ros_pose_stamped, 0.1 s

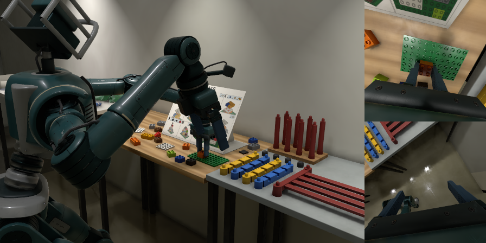R 347 -470 321, 34 0 -94, 0 -100 0, 110. L 618 123 32, 1 0 -100, 33 -94 0, 30. Base. Camera -17 -1174 584, 37 89 -28, 92 -39 -1
right_pose: {position: {x: 0.3474, y: -0.4698, z: 0.3206}, orientation: {x: 0.985, y: 0.000, z: 0.170, w: 0.001}}
right_gripper: {position: 0.1100}
left_pose: {position: {x: 0.6179, y: 0.1234, z: 0.0315}, orientation: {x: 0.986, y: 0.168, z: 0.006, w: 0.000}}
left_gripper: {position: 0.0304}
base: {forward: 0.0000, left: 0.0000, turn_left: 0.000}

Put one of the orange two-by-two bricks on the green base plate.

right_pose: {position: {x: 0.3476, y: -0.4697, z: 0.3207}, orientation: {x: 0.985, y: 0.000, z: 0.170, w: 0.001}}
left_pose: {position: {x: 0.6190, y: 0.1243, z: 0.0305}, orientation: {x: 0.986, y: 0.168, z: 0.005, w: 0.000}}
left_gripper: {position: 0.0000}
